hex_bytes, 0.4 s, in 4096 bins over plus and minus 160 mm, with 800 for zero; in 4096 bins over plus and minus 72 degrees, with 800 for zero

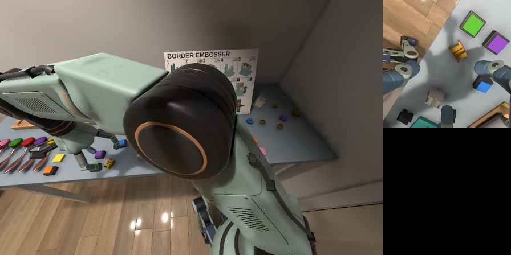R -309 408 191, 10 99 -3, -16 5 99, 77, tips 0 -47 147, 40 23 147, -40 23 147. Base. Camera 507, 0 80 60, 100 0 0

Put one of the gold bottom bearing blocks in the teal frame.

80D8088CC80080080074C8008008008008008008008008008047FF800
